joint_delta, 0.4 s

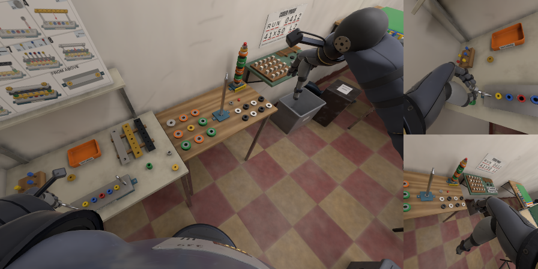R joints 66 38 -46 103 -133 97 -136, 600 -198 1188, 0 0 -100, 100 0 0, 96, tips 15 -12 123, 21 106 124, 4 106 125, -13 107 122, -28 104 102. L joints -52 12 46 136 11 -75 55, 157 523 938, 0 0 -100, -29 -96 0, 15, tips 15 -34 124, 23 -64 126, 6 -64 125, -11 -43 56, -22 -42 51. Torso joints 820. Base. Camera 121 12 1520, 57 10 -82, 18 -98 0

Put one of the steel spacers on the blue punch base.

L498496494504499506497485t501493498i499503499m500502499r500500500l500500500 B500500500
